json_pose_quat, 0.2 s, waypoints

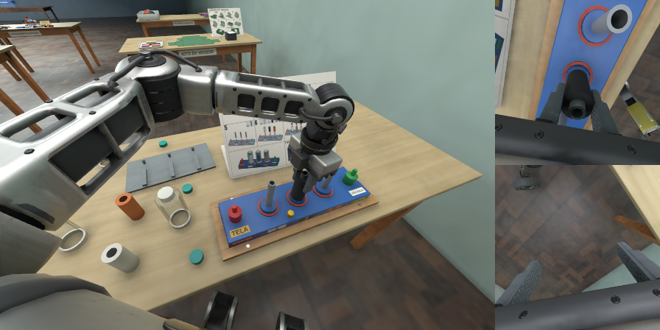R 330 -431 228, 1 0 -100, 100 9 1, 110. L 425 -45 112, 0 0 -100, -76 -65 0, 35. Base. Head 15 46. Camera 118 21 463, 67 18 -72, 26 -97 0
{"right": {"position": [0.330, -0.431, 0.228], "rotation": [0.001, 0.676, 0.737, 0.004], "gripper": 0.110}, "left": {"position": [0.425, -0.045, 0.112], "rotation": [0.001, -0.907, 0.421, -0.002], "gripper": 0.035}, "base": [0.000, 0.000, 0.000], "head": [0.259, 0.800]}

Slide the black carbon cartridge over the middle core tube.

{"left": {"rotation": [0.001, -0.907, 0.421, -0.001], "gripper": 0.056}, "head": [0.258, 0.799]}
